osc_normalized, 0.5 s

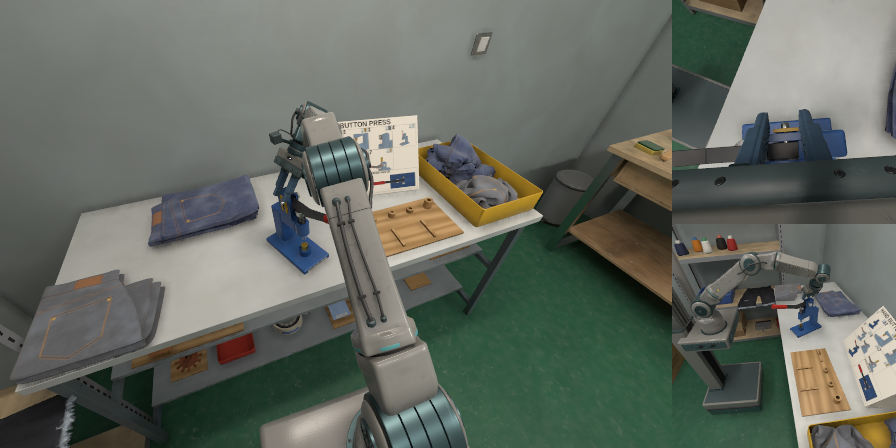R 668 71 245, -26 52 -82, 89 45 0, 29. Base. Head -18 43. Camera 2 125 745, 69 -22 -69, -31 -95 0

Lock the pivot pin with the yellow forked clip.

[-0.066, -0.056, 0.406, 0.000, 0.000, 0.000, 0.17, 0.000, 0.000, 0.000, 0.000, 0.000]
